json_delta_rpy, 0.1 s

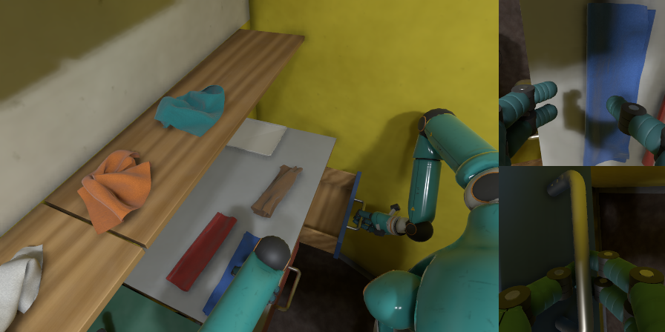R 266 -412 734, 71 -29 -64, -68 -5 -73, 0, tips 0 -5 143, 12 4 146, -12 -1 144. L 434 37 900, 26 1 -97, 97 4 26, 44, tips 0 31 145, 12 -30 147, -12 -30 146. Base. Camera 236 279 1659, 40 -58 -71, -86 -50 -7

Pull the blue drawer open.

{"right": {"position": {"x": -8.4, "y": -0.5, "z": -0.1}, "rotation": {"roll": -0.3, "pitch": 1.2, "yaw": -0.1}}}
